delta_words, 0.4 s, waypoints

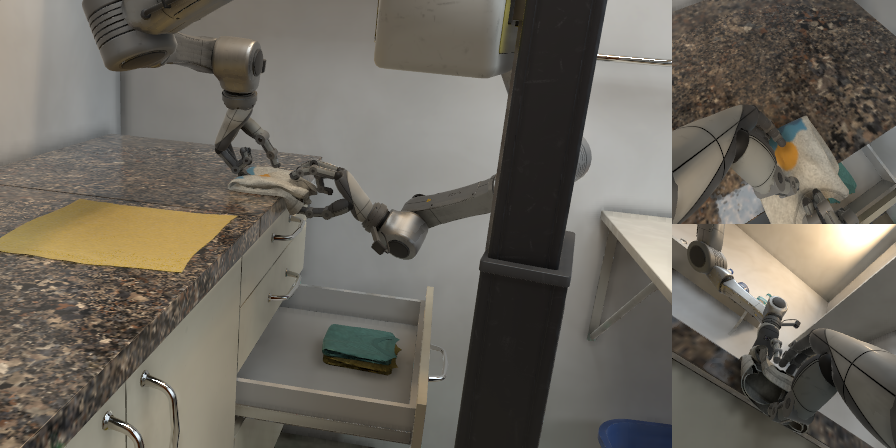R -47 331 1328, -97 17 16, -17 -98 2, 54, tips 13 14 134, 25 87 136, 6 82 136, -11 43 72. L -129 290 1334, 61 77 17, 79 -56 -25, 33, tips 13 -17 134, 17 -85 136, 7 -47 80, -11 -44 71. Base. Camera 742, 2 28 96, 100 -8 0

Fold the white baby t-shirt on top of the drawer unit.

R up 3 close 13t501506500i500491500m500492500r500499499 L right 0 open 1t500501500i499500500m500500499r500500500 B500500500
